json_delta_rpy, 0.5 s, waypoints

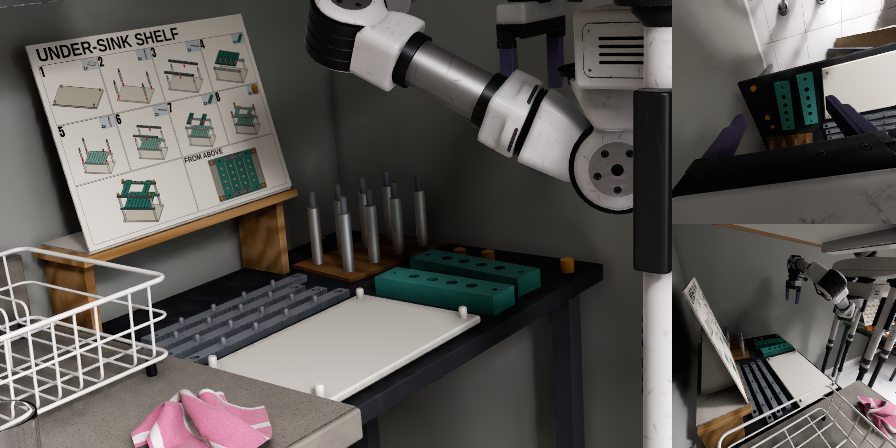R 497 -247 1182, 0 0 -100, 0 100 0, 110. Base. Camera -320 1097 1406, 65 -72 -25, -75 -65 -9

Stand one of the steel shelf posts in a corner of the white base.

{"arm": {"position": {"x": 84.3, "y": -20.1, "z": -41.6}, "grip": 0.64}, "base": {"forward": 0.2, "left": -0.4, "turn_left": 0.0}}
